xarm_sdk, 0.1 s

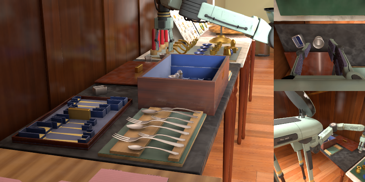R 760 -232 860, 0 1 -100, -100 1 0, 55. Base. Camera 267 1643 1197, 31 -91 -28, -95 -32 -2
arm.set_servo_cartesian([760.1, -232.3, 859.9, 179.9, 0.4, -90.7])
arm.set_gripper_position(391)
base.move(0.0, 0.0, 0.0)

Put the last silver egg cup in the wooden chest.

arm.set_servo_cartesian([761.1, -230.3, 839.9, 179.9, 0.4, -90.7])
base.move(0.0, 0.1, 0.0)
